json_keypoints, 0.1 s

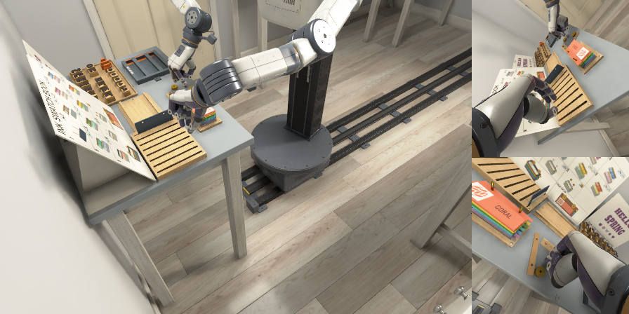R 523 -126 836, 0 1 -100, 99 -14 0, 0, tips 21 44 80, 18 48 125, 6 44 75, -10 40 66, -22 39 60. L 731 168 938, 28 -17 -94, 23 97 -11, 13, tips 15 -33 124, 24 -61 125, 6 -61 126, -10 -40 66, -21 -39 60. Base. Camera 1072 717 1467, -46 -51 -72, -69 72 -6
{"right": {"points": [522.5, -127.4, 956.4, 512.7, -124.8, 836.4, 532.5, -127.5, 836.4], "thumb": [20.8, 44.3, 80.3], "index": [17.6, 47.9, 124.6], "middle": [6.0, 43.6, 74.5], "ring": [-9.9, 40.0, 66.4], "little": [-21.9, 39.0, 59.6]}, "left": {"points": [697.3, 188.2, 1051.6, 735.0, 183.6, 936.6, 727.3, 151.6, 940.1], "thumb": [14.6, -32.9, 124.0], "index": [23.6, -60.7, 125.2], "middle": [5.9, -61.2, 125.5], "ring": [-9.7, -40.5, 65.6], "little": [-21.0, -39.5, 59.6]}, "base": [0.0, 0.0, 0.000]}

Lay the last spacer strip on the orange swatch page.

{"right": {"points": [539.5, -104.4, 982.4, 529.9, -100.8, 862.4, 548.4, -108.2, 862.3], "thumb": [20.8, 44.4, 80.4], "index": [17.6, 47.8, 124.8], "middle": [5.8, 43.2, 74.6], "ring": [-9.8, 40.1, 66.7], "little": [-22.7, 38.7, 60.1]}, "left": {"points": [697.6, 189.0, 1051.0, 735.4, 184.2, 936.0, 727.7, 152.3, 939.6], "thumb": [14.6, -32.2, 124.0], "index": [23.7, -61.0, 125.3], "middle": [5.8, -61.1, 125.6], "ring": [-9.7, -41.2, 65.5], "little": [-20.8, -39.5, 59.7]}, "base": [0.1, -0.1, 0.000]}
